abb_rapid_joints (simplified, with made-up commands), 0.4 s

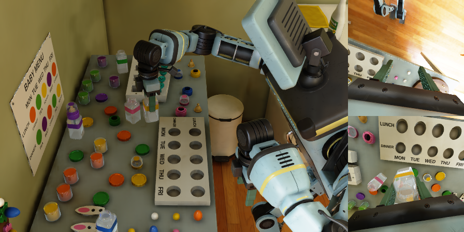R joints 126 34 -81 81 94 -105 37, 578 -219 189, 0 -1 -100, -17 98 -1, 47. L joints 132 55 -79 131 -69 102 -101, 360 222 194, 0 0 -100, 0 100 0, 68. Torso joints 393. Base. Camera 664 912 1050, -12 -77 -63, -99 15 0
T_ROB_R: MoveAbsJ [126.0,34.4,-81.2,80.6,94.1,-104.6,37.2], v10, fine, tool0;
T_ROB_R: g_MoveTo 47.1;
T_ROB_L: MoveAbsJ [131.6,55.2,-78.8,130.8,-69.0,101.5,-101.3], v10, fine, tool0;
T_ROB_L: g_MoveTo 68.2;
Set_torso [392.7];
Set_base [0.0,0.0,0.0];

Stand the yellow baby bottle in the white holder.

T_ROB_R: MoveAbsJ [125.9,34.4,-81.2,80.4,94.1,-104.6,36.9], v300, fine, tool0;
T_ROB_R: g_MoveTo 36.0;
T_ROB_L: MoveAbsJ [131.6,55.0,-78.9,130.6,-69.1,101.6,-101.4], v200, fine, tool0;
Set_base [21.0,-51.8,-2.9];
